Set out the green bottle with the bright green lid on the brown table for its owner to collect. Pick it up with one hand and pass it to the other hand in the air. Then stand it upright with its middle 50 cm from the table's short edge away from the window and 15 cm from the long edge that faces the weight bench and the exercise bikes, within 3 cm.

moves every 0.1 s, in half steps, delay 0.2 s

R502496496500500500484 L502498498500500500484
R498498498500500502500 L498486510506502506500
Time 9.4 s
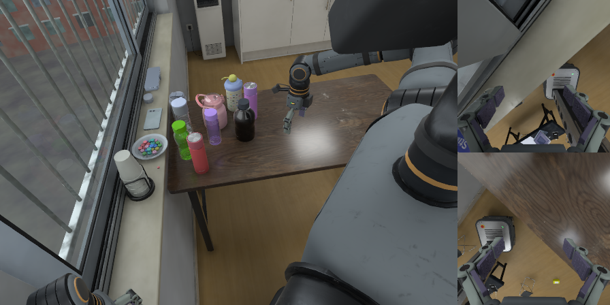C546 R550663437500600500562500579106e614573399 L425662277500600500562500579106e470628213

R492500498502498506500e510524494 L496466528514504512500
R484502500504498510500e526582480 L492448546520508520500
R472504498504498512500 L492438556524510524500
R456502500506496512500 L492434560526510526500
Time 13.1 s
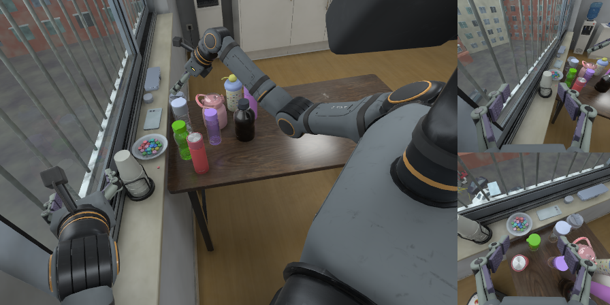C546 R448618451433571522531500595090e538614387 L420597326450534580585500553090e463622214

L502498496
R504502498 L502502496
R504510498e498512500 L502510496e500514502
R504526498e498526500 L502524496e500530502
R502540498e498540500 L502542496e502548504
R502556500e498550498 L502556496e506558502
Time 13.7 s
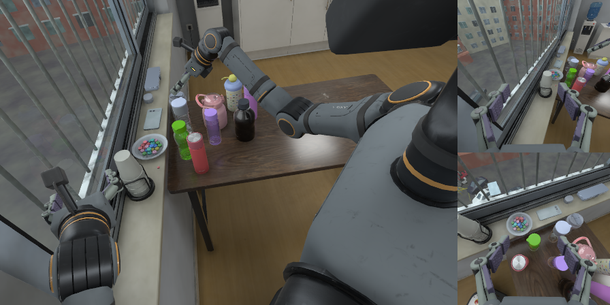C546 R448619451433571522531500595090e538616387 L420598325450534580585500553090e463623213

R500562500e498556498 L502562498e508564502
R502564498e500558498 L502564496e508564500
R502558498e498556498 L502558496e504562502
R502554498e498556500 L502556496e502562502
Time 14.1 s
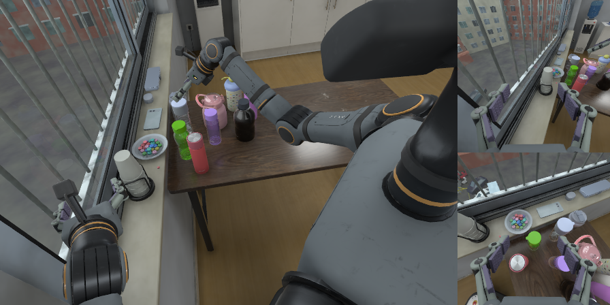C546 R448630451433571522531500595090e538624387 L420608326450534580585500553090e463632213

R502554498e498556500 L502554496e502562504
R502554498e498554500 L502554496e502562504
R502552500e498552500 L502552498e500560506
R502554500e498554500 L502554496e502560504
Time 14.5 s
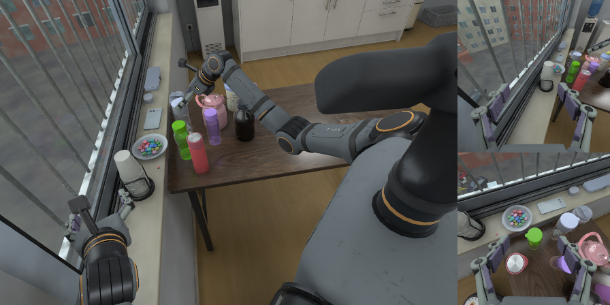C546 R448638451433571522531500595090e538634387 L420617325450534580585500553090e464641213

R502552500e498554500 L502552496e500562504
R502556498e498556500 L502556496e502562504
R502552498e498554500 L502554496e500562506
R502554498e498556500 L502554498e502562504
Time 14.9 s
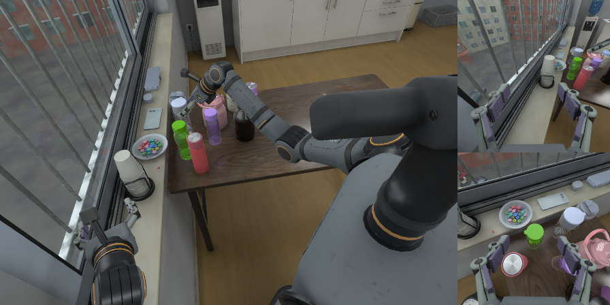C546 R448648451433571522531500595090e538642387 L420627325450534580585500553090e463650213

R502550498e496552500 L502550498e500560506
R502540498e496548502 L502542498e496556508
R502526500e496534502 L502528496e494542508
hold
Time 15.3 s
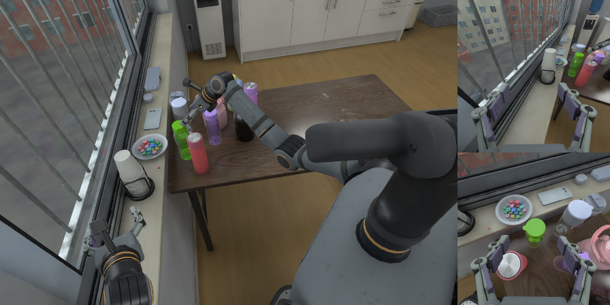C546 R448656451433571522531500595090e538651387 L420634325450534580585500553090e463659213

hold
hold
R504500498
hold
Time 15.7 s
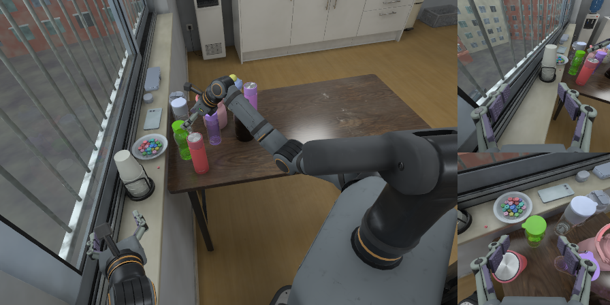C546 R447658451433571522531500595090e538654387 L420637325450534580585500553090e462661213

hold
R478528508500496500500
R456554516500494500500 L502498498
R440572522500494500500
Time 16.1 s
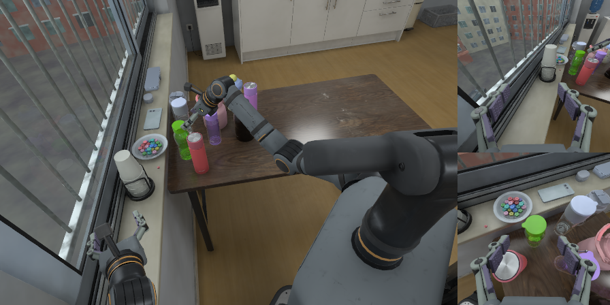C546 R448658451433571522531500595090e538653387 L420637325450534580585500553090e462661213

R438570524
R444560518
R456546512
R472528504
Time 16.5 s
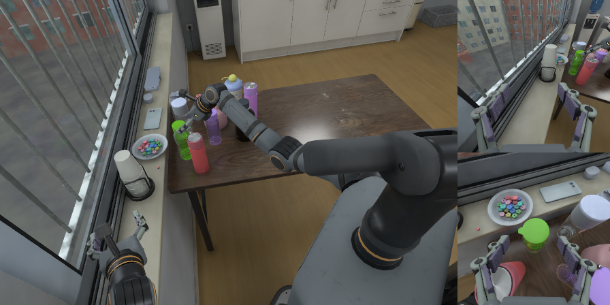C546 R438669455432571519527501596090e531646387 L420637326450534580585500553090e462662213

hold
hold
hold
hold
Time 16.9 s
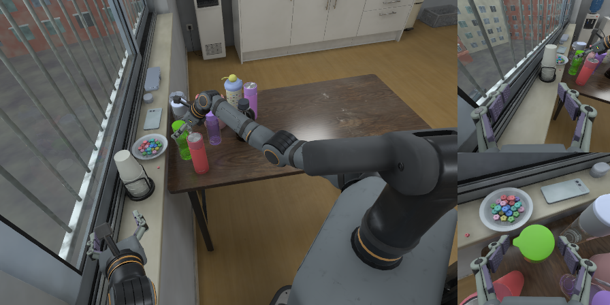C546 R433674456432571519528500596090e529643387 L420637325450534580585500553090e462662213

hold
R502500498500500500460
R502498498500500500460
R502498498500500500460
R504498498500500502460
R504498498500500500460
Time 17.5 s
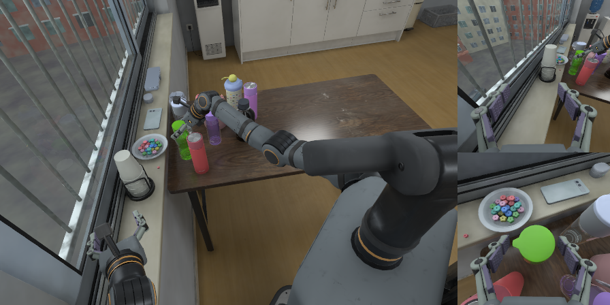C546 R433674456432571520528500596085e529642387 L420637325450534580585500553090e462662213

R504498498500500500460
R502498498500500500490
R502498498500500500490
R502498498500500500490
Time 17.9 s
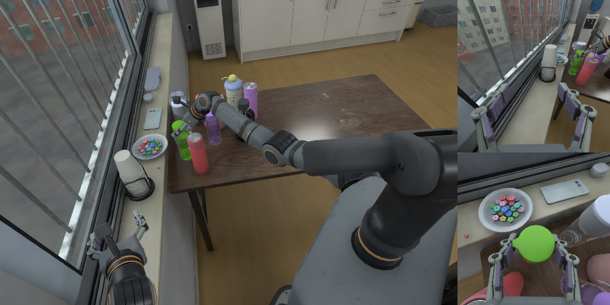C546 R433674456432571520528500596062e529642387 L420637325450534580585500553090e462662213

hold
hold
hold
hold
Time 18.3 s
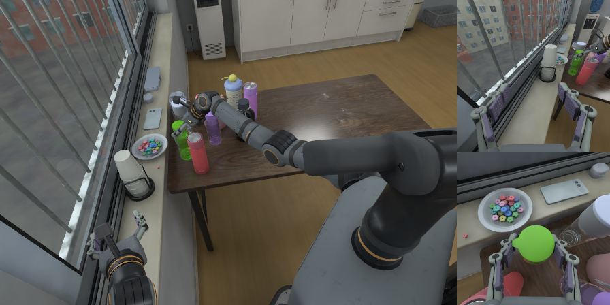C546 R433674456432571520528500596062e529642387 L420637325450534580585500553090e462662213

hold
R504498496
hold
hold
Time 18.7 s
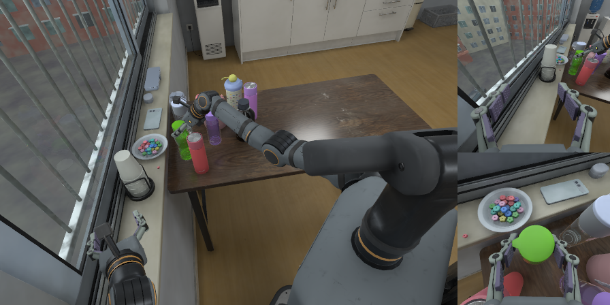C546 R433674456432571520528499596061e529642387 L420637325450534580585500553090e462662213

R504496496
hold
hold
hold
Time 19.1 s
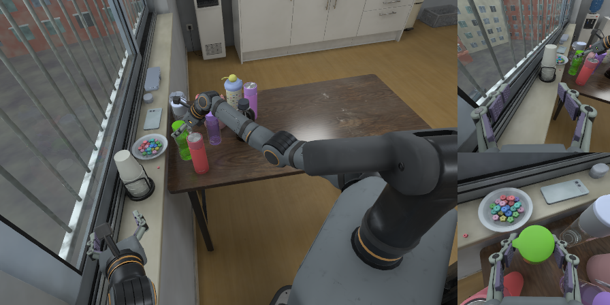C546 R433674456432571520528500596061e529643386 L420637325450534580585500553090e462662213

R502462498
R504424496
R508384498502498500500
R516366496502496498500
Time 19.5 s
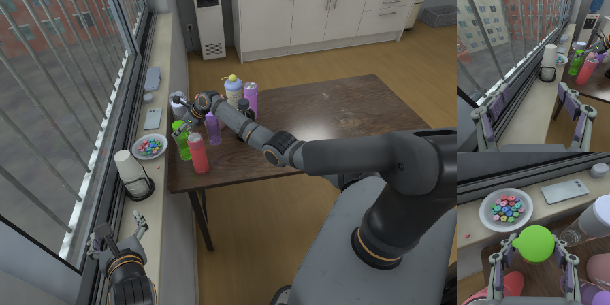C546 R433668456432571520528500596062e529642387 L420637326450534580585500553090e462662213

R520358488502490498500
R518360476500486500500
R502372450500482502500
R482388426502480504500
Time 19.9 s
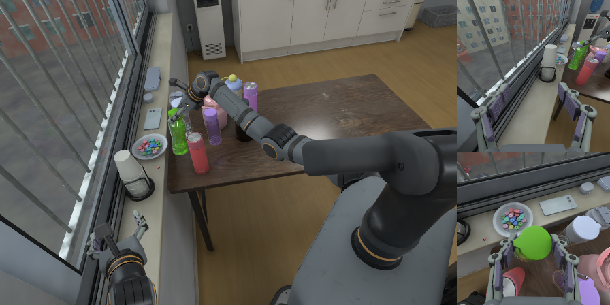C546 R435649454432571518524499597063e528636389 L420637325450534580585500553090e462662213

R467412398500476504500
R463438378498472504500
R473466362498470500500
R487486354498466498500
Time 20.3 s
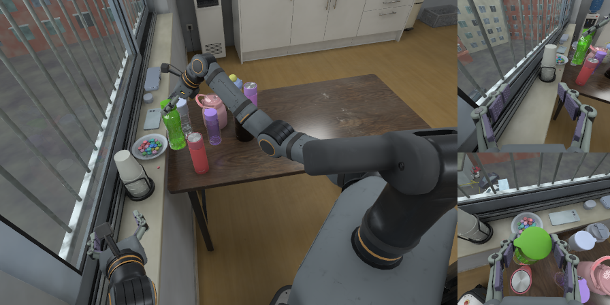C546 R431634441429570510513498599063e524633386 L420637325450534580585500553090e462662213

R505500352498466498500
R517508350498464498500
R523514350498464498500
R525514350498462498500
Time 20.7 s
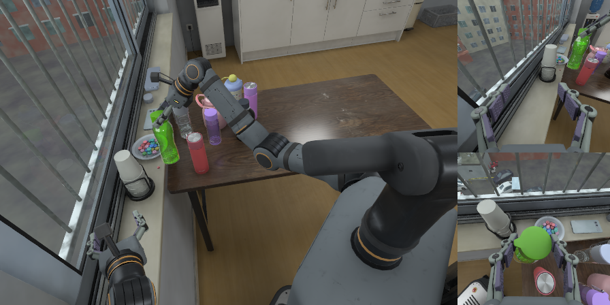C546 R430633418429570498495498600061e521642379 L420637325450534580585500553090e462662213

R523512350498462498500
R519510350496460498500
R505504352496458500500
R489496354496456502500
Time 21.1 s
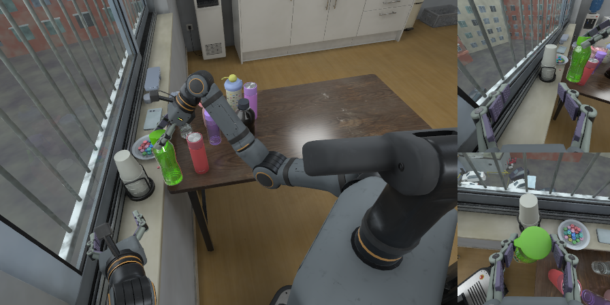C546 R434635392432571482473499596061e520651369 L420637325450534580585500553090e462662213

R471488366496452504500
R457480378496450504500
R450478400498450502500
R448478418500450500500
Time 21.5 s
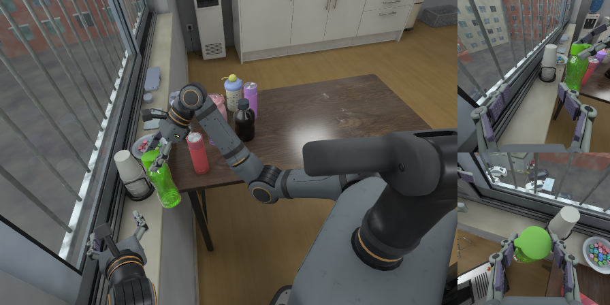C546 R430634373437570466452500588061e514651359 L420637325450534580585500553090e462662214

R450482430502450498500
R454484436502450498500
R456490438502452500500
R458500436500452500500
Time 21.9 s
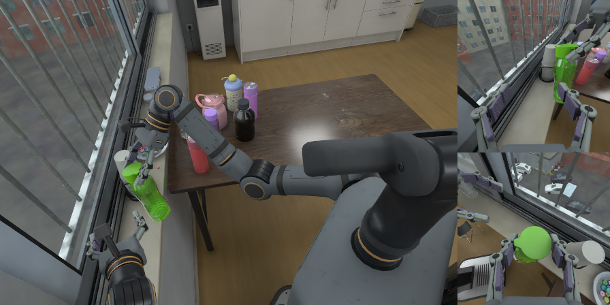C546 R421632361450571451430500571061e508639358 L420637325450534580585500553090e462662214

R462522428500456502500
R468544424498462502500
R480562442500476502500
R490566468
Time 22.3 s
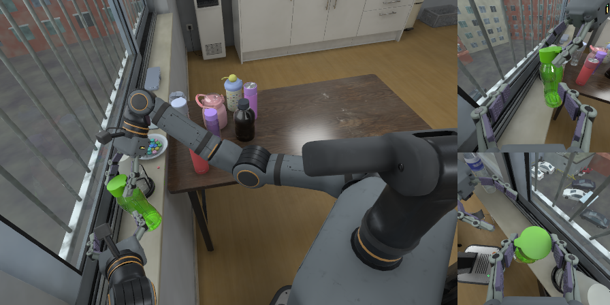C546 R414634350464571440414500552061e505626357 L420637325450534580585500553090e462662213

R500552490500496500500
hold
hold
hold
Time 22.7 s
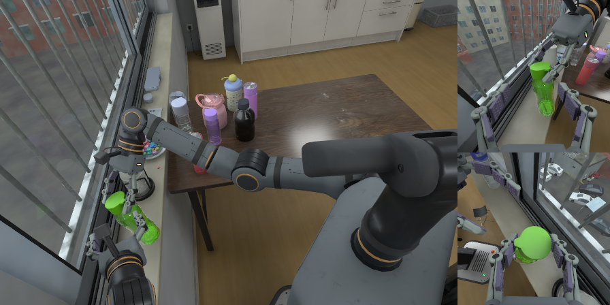C546 R413643346467571438412500547061e505629356 L420637325450534580585500553090e462662214

hold
hold
hold
hold
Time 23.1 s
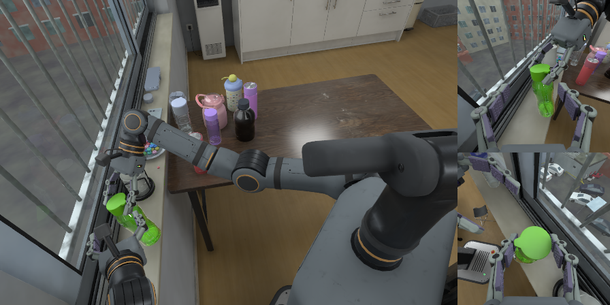C546 R413644346467571438412500547061e505629355 L420637325450534580585500553090e462662214

R506496502
hold
hold
R506498502
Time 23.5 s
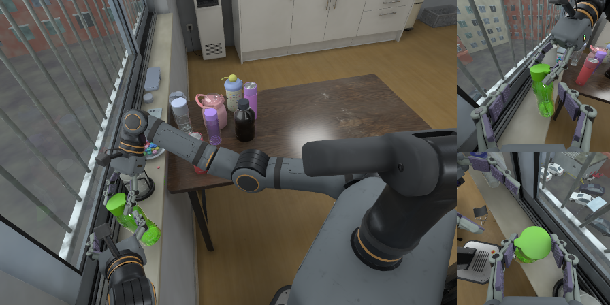C546 R413643346467571438412500547061e505629356 L420637325450534580585500553090e462662214

hold
hold
hold
R506492502500498504500
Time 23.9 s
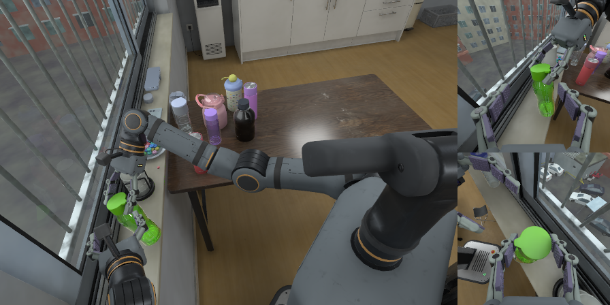C546 R413644346467571438412500547061e505629356 L420637325450534580585500553090e462662214

R506488506502496508500
R504486514506494516500
R504484522508490522500
R502486528510490528500
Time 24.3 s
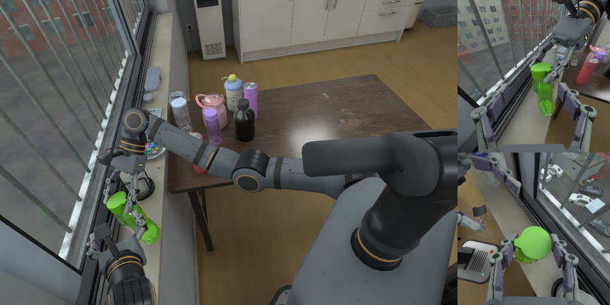C546 R413642347465570438411496545061e505630356 L420637325450534580585500553090e462662214

R502488532510488530500
R504492528508490528500
R504494524506490522500
R504494514504494514500
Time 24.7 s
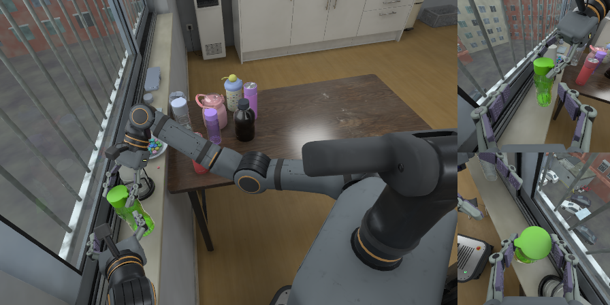C546 R413641352457567439410478539061e506633357 L420637325450534580585500553090e462662214

hold
hold
hold
hold
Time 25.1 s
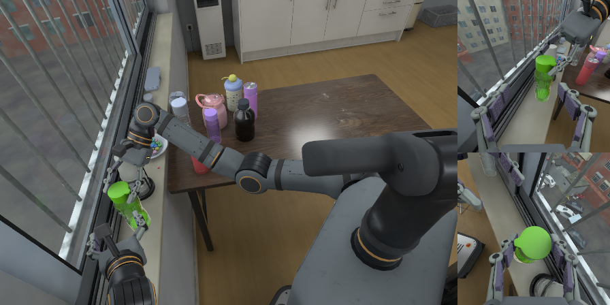C546 R413641353456566439411474537061e507635358 L420637325450534580585500553090e462662213

R504500502
R504504500
R504508500
R504512500
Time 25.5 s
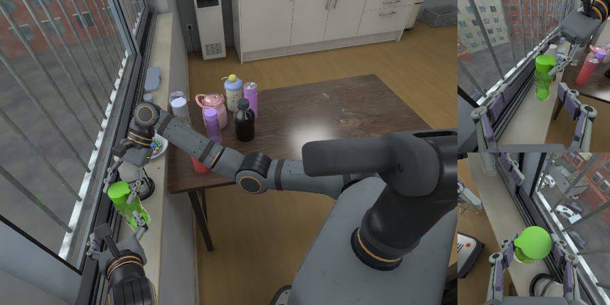C546 R413641354456566440411474537061e507635358 L420637325450534580585500553090e462662213

R504512500
R504510500
R504506500
R504504500
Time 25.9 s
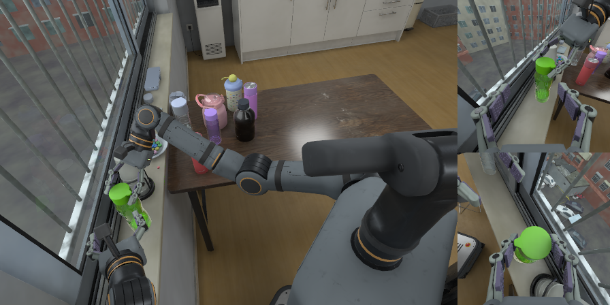C546 R413644354456566440411474537061e507636358 L420637325450534580585500553090e462662213

R504504500
R504506500
R504506500
R504496500
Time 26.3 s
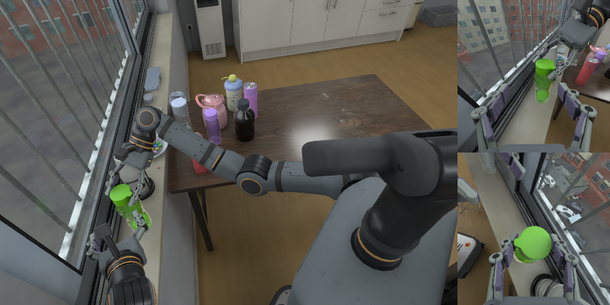C546 R413644354456566439411474537061e507637358 L420637325450534580585500553090e462662213

hold
hold
hold
hold
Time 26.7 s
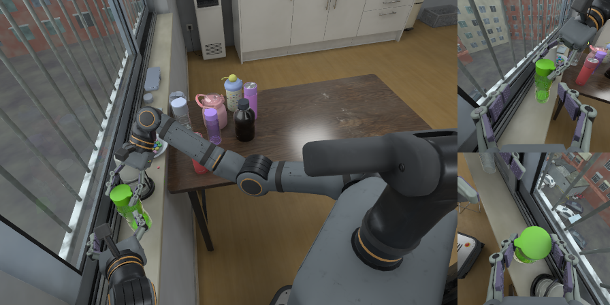C546 R412644354456566439411474537061e507636358 L420637325450534580585500553090e462662213

hold
hold
E512493
R504498500 E539479
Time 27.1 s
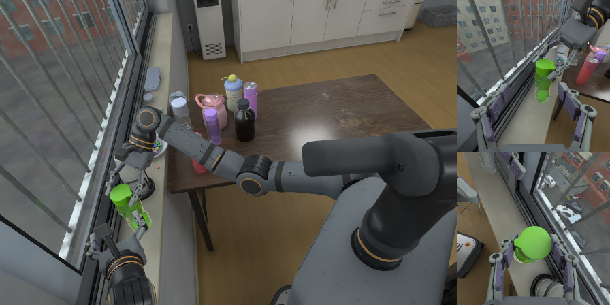C546 R413644354456566440411474537061e507636358 L420637325450534580585500553090e462662213

E573460
E600445
E609440
E598446
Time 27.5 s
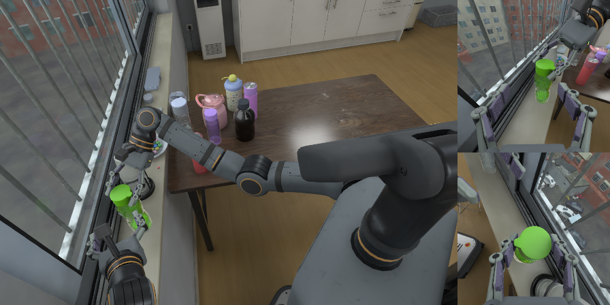C546 R413644354456566440411474537061e507637358 L420637325450534580585500553090e462662213

E569462
hold
hold
hold
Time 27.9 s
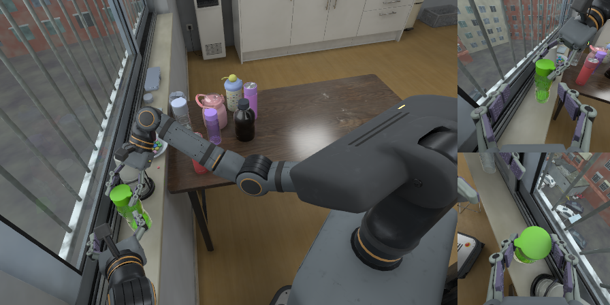C546 R412644354456566440411474537061e507637358 L420637325450534580585500553090e462662213

hold
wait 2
R506498499502500501529
hold
hold
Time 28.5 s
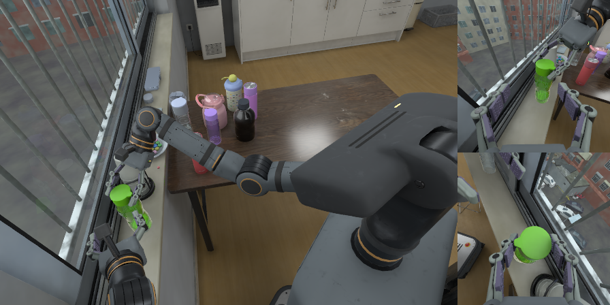C546 R413644354456566439411474537061e507637358 L420637325450534580585500553090e462662214

hold
hold
hold
R504496501
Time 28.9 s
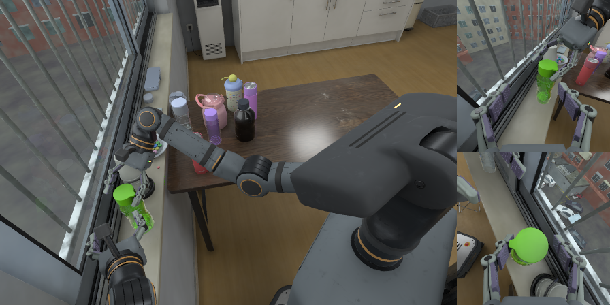C546 R413645354456567440411473536088e507637357 L420637325450534580585500553090e462662214

R514480515
R528458534
R551444556493500500500
R575446567483502500500
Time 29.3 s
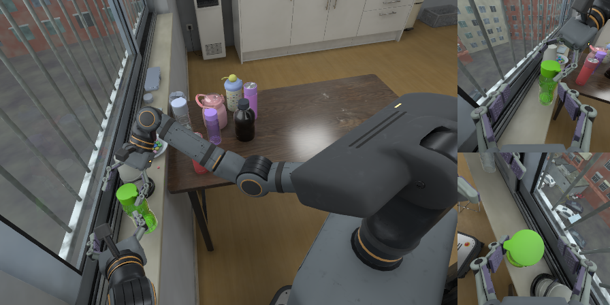C546 R414642355456567440411473536090e508637359 L420637325450534580585500553090e462662214

R592470564470502501500
R599500550461504500500
R602532535455504498500
R604556522450502494500
